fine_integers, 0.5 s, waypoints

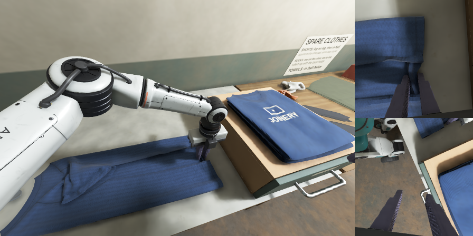R 232 -329 1087, 0 0 -100, 95 -31 0, 49. L 419 -105 814, 0 0 -100, 24 -97 0, 18. Base. Head 0 43. Camera 152 0 1289, 73 0 -68, 0 -100 0
23164,-32921,108724,-25413,-18468,12,4869,41939,-10531,81419,-31164,-3761,-40,1773,0,0,0,-8,7519

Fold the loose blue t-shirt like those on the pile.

23198,-32931,108719,-25411,-18466,18,4869,41738,-9714,81133,-31171,-3766,54,508,-1,-2,-5,-31,7516
